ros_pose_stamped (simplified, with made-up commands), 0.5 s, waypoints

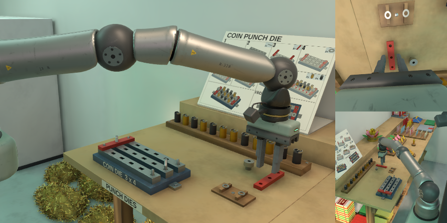R 561 -515 52, 0 1 -100, 0 100 1, 30. Base. Camera -116 -861 405, 67 69 -29, 72 -69 1
pose: {position: {x: 0.5613, y: -0.5151, z: 0.0516}, orientation: {x: -0.002, y: -1.000, z: -0.003, w: 0.001}}
gripper: {position: 0.0303}
base: {forward: 0.0000, left: 0.0000, turn_left: 0.000}

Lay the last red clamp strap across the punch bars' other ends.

pose: {position: {x: 0.5623, y: -0.5160, z: 0.0329}, orientation: {x: -0.002, y: -1.000, z: -0.001, w: 0.000}}
gripper: {position: 0.0333}
